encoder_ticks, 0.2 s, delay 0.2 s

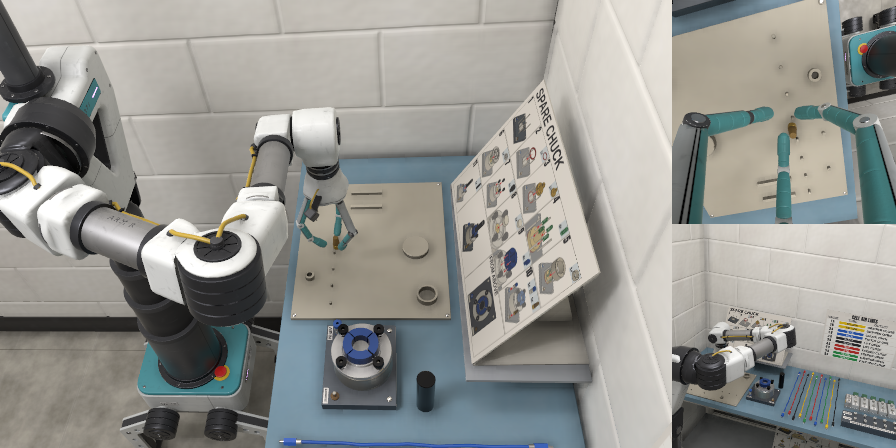R joints 97 32 -105 124 87 -77 -44, 454 -32 84, 0 0 -100, -73 69 0, 29, tips 0 -21 199, 18 10 199, -19 10 200. Torso joints 408. Base. Camera 591 -821 1073, -10 64 -76, 99 5 -9
3148,2409,851,3464,3041,1167,1546,29,0,-21,199,18,10,199,-19,10,200,408,0,0,2048

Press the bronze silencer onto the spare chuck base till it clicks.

3120,2337,854,3432,3016,1172,1704,29,0,-20,199,18,10,200,-19,11,200,408,0,0,2048
